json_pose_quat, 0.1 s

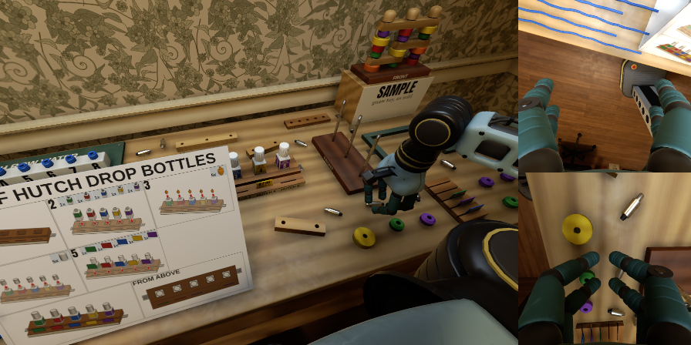R 248 -431 86, 5 0 -100, 97 -23 5, 10, tips 18 -13 131, 19 13 131, -19 13 131, -19 -13 131. L 328 403 242, 0 0 -100, 0 -100 0, 112, tips 19 66 131, 19 -66 131, -19 -66 131, -19 66 131. Base. Head -30 48. Camera 119 -40 522, 58 -34 -74, -51 -86 0
{"right": {"position": [0.248, -0.431, 0.086], "rotation": [0.015, 0.785, 0.619, 0.020], "gripper": 0.010, "thumb": [0.018, -0.013, 0.131], "index": [0.019, 0.013, 0.131], "middle": [-0.019, 0.013, 0.131], "ring": [-0.019, -0.013, 0.131]}, "left": {"position": [0.328, 0.403, 0.242], "rotation": [0.001, 1.000, 0.000, -0.001], "gripper": 0.112, "thumb": [0.019, 0.066, 0.131], "index": [0.019, -0.066, 0.131], "middle": [-0.019, -0.066, 0.131], "ring": [-0.019, 0.066, 0.131]}, "base": [0.000, 0.000, 0.000], "head": [-0.531, 0.830]}

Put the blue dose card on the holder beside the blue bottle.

{"right": {"position": [0.191, -0.512, 0.086], "rotation": [0.012, 0.785, 0.619, 0.009], "gripper": 0.009}}
